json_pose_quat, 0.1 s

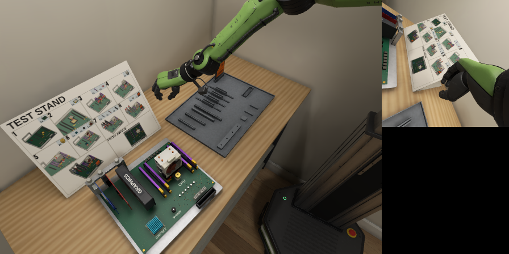R 173 -798 161, -9 -30 -95, 55 -81 21, 18, tips 15 30 125, 23 64 125, 6 63 126, -10 40 67. Base. Camera 637 -396 730, -53 -33 -78, -53 85 0
{"arm": {"position": [0.173, -0.798, 0.161], "rotation": [0.135, 0.947, 0.277, -0.087], "gripper": 0.018, "thumb": [0.015, 0.030, 0.125], "index": [0.023, 0.064, 0.125], "middle": [0.006, 0.063, 0.126], "ring": [-0.010, 0.040, 0.067]}, "base": [0.000, 0.000, 0.000]}

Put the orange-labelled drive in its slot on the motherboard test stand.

{"arm": {"position": [0.121, -0.809, 0.158], "rotation": [0.117, 0.952, 0.260, -0.107], "middle": [0.006, 0.062, 0.125], "ring": [-0.010, 0.040, 0.066]}}
